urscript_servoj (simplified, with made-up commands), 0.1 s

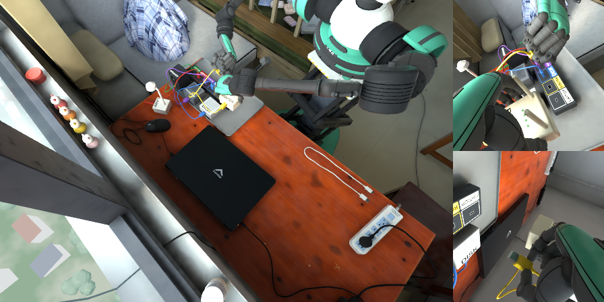R joints 5 74 -1 123 116 -38 -126, 498 -201 173, 86 29 -42, -36 93 -11, 4, tips 18 33 107, 18 58 109, 7 45 62, -10 43 56, -22 42 50. L joints 129 17 -125 86 -28 40 146, 501 -71 178, -16 -5 -99, -28 96 0, 63, tips 15 -8 124, 21 -86 125, 4 -86 125, -12 -85 122, -27 -85 110. Torso joints 209. Base. Camera 771 403 878, -18 -37 -91, -87 49 -3
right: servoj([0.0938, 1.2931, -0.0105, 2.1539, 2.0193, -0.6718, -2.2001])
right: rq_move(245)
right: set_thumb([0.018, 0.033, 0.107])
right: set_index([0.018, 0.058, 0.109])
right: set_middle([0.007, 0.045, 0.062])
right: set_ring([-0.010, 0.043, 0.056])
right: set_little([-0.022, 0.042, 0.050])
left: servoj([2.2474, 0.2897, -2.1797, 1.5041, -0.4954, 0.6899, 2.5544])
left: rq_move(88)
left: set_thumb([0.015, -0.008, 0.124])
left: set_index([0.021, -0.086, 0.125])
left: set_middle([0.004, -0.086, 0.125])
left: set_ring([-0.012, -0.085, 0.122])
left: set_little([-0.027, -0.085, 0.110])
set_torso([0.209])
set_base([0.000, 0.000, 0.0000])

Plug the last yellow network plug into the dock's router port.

right: servoj([0.0949, 1.2963, -0.0119, 2.1581, 2.0163, -0.6680, -2.1952])
right: rq_move(255)
right: set_thumb([0.019, 0.047, 0.100])
right: set_index([0.022, 0.041, 0.097])
right: set_ring([-0.011, 0.043, 0.056])
left: servoj([2.2503, 0.2945, -2.1796, 1.5100, -0.4957, 0.6887, 2.5543])
left: rq_move(128)
left: set_thumb([0.019, -0.068, 0.101])
left: set_index([0.020, -0.050, 0.117])
left: set_middle([0.005, -0.068, 0.122])
left: set_ring([-0.011, -0.076, 0.121])
left: set_little([-0.026, -0.081, 0.111])
set_base([0.000, -0.001, -0.0005])
